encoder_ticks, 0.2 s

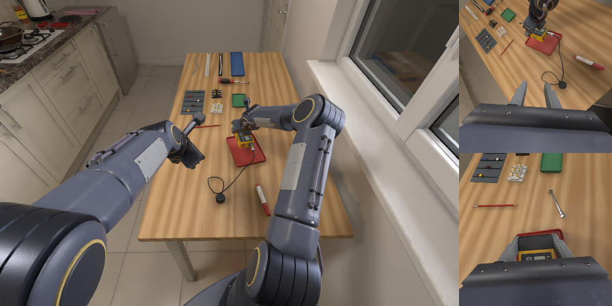R joints 51 48 25 73 119 -20 28, 600 -579 81, 56 -24 -79, -44 -90 -3, 65. L joints -66 53 -27 80 26 30 119, 461 -266 257, 34 -51 -79, -94 -10 -33, 36. Torso joints 536. Camera 35 -54 750, 53 -43 -73, -63 -78 0
2626,2597,2328,2875,3403,1815,2372,65,1302,2651,1745,2955,2346,2390,3403,36,536

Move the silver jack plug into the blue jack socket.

2628,2640,2301,2858,3369,1866,2370,55,1302,2650,1745,2956,2346,2389,3402,36,536
